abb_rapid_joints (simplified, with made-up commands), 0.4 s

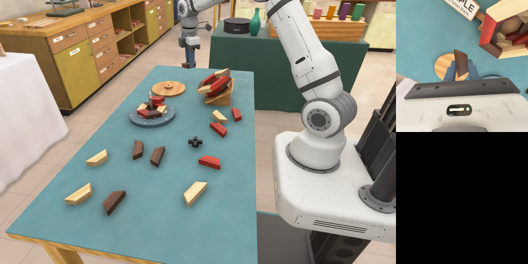R joints 38 36 77 0 68 105, 549 -382 137, -1 0 -100, -61 79 0, 27. Torso joints 434. Base. Camera 313 629 513, 16 -79 -59, -98 -19 0
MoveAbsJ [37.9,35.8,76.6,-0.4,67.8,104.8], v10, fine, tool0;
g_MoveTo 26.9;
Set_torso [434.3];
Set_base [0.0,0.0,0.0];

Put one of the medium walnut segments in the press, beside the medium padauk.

MoveAbsJ [28.7,39.4,72.4,0.2,68.4,104.1], v300, fine, tool0;
g_MoveTo 0.2;
